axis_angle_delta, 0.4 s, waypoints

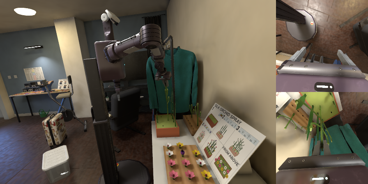R 450 -83 389, 34 41 -85, -76 65 0, 9. L 47 364 210, 0 0 -100, 0 100 0, 110. Base. Camera 101 -1103 614, 11 97 -24, 99 -14 -10

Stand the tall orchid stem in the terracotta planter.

right position: 0.0 0.0 -0.6; gripper: 0.0
left position: 0.0 0.0 0.0; rotation: 0.60 -0.78 0.17 0.1
base: 0.0 0.0 0.0
